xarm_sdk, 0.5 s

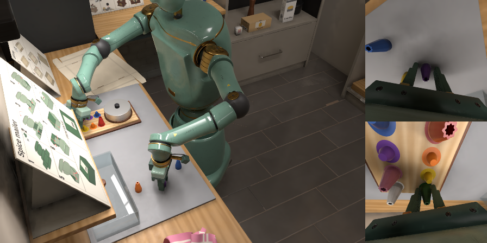R 661 20 44, 33 7 -94, -21 98 0, 26. L 497 463 25, -1 0 -100, 74 67 -1, 40. Base. Camera 905 1193 1084, -42 -61 -67, -82 57 0
right.set_servo_cartesian([660.7, 20.1, 44.5, -180.0, 19.7, -167.6])
right.set_gripper_position(198)
left.set_servo_cartesian([497.2, 462.6, 24.6, -179.4, -0.3, 132.3])
left.set_gripper_position(308)
base.move(0.0, 0.0, 0.0)

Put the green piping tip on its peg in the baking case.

right.set_servo_cartesian([660.5, 19.7, 43.7, -180.0, 19.7, -167.6])
right.set_gripper_position(313)
left.set_servo_cartesian([497.5, 462.2, 25.3, -179.5, -0.2, 132.2])
left.set_gripper_position(148)
base.move(0.0, -0.2, 0.0)
